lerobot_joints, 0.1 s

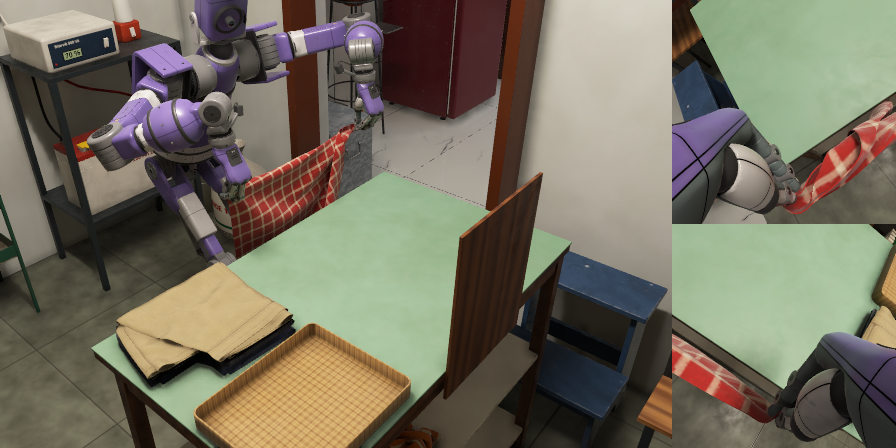R joints 102 64 -52 108 82 -105 39, 454 -297 965, -47 0 -88, 88 0 -47, 0, tips 11 46 123, 21 50 126, 4 61 125, -12 49 122. L joints 137 58 -96 112 93 -88 54, 455 206 967, -47 0 -88, -88 1 47, 0, tips 15 -45 124, 22 -51 126, 6 -51 128, -12 -47 122. Torso joints 354. Base. Camera 1591 -1178 1766, -56 63 -54, 75 66 -2
{"right_j1.pos": 102.1, "right_j2.pos": 64.4, "right_j3.pos": -52.1, "right_j4.pos": 108.2, "right_j5.pos": 82.1, "right_j6.pos": -104.8, "right_j7.pos": 38.6, "right_grip.pos": 0, "right_thumb_x.pos": 11.2, "right_thumb_y.pos": 46.4, "right_thumb_z.pos": 122.6, "right_index_x.pos": 21.4, "right_index_y.pos": 50.1, "right_index_z.pos": 125.6, "right_middle_x.pos": 3.6, "right_middle_y.pos": 61.1, "right_middle_z.pos": 125.0, "right_ring_x.pos": -12.4, "right_ring_y.pos": 48.8, "right_ring_z.pos": 121.7, "left_j1.pos": 137.4, "left_j2.pos": 57.6, "left_j3.pos": -96.1, "left_j4.pos": 112.4, "left_j5.pos": 93.2, "left_j6.pos": -87.8, "left_j7.pos": 54.5, "left_grip.pos": 0, "left_thumb_x.pos": 14.6, "left_thumb_y.pos": -45.2, "left_thumb_z.pos": 124.0, "left_index_x.pos": 22.3, "left_index_y.pos": -51.1, "left_index_z.pos": 125.7, "left_middle_x.pos": 6.3, "left_middle_y.pos": -51.2, "left_middle_z.pos": 127.6, "left_ring_x.pos": -12.4, "left_ring_y.pos": -46.8, "left_ring_z.pos": 121.6, "t1.pos": 353.7, "forward.pos": 0.0, "left.pos": 0.0, "turn_left.pos": 0.0}

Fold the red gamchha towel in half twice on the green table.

{"right_j1.pos": 102.3, "right_j2.pos": 64.5, "right_j3.pos": -52.0, "right_j4.pos": 108.3, "right_j5.pos": 82.0, "right_j6.pos": -104.9, "right_j7.pos": 38.6, "right_grip.pos": 0, "right_thumb_x.pos": 19.5, "right_thumb_y.pos": 75.5, "right_thumb_z.pos": 106.0, "right_index_x.pos": 18.3, "right_index_y.pos": 27.2, "right_index_z.pos": 114.2, "right_middle_x.pos": 4.3, "right_middle_y.pos": 51.0, "right_middle_z.pos": 120.5, "right_ring_x.pos": -12.4, "right_ring_y.pos": 48.5, "right_ring_z.pos": 121.7, "left_j1.pos": 137.5, "left_j2.pos": 57.7, "left_j3.pos": -96.1, "left_j4.pos": 112.5, "left_j5.pos": 93.2, "left_j6.pos": -87.9, "left_j7.pos": 54.4, "left_grip.pos": 0, "left_thumb_x.pos": 19.9, "left_thumb_y.pos": -78.5, "left_thumb_z.pos": 105.3, "left_index_x.pos": 18.5, "left_index_y.pos": -29.9, "left_index_z.pos": 115.0, "left_middle_x.pos": 4.9, "left_middle_y.pos": -37.0, "left_middle_z.pos": 119.5, "left_ring_x.pos": -12.4, "left_ring_y.pos": -46.4, "left_ring_z.pos": 122.0, "t1.pos": 353.7, "forward.pos": 0.0, "left.pos": 0.0, "turn_left.pos": 0.0}
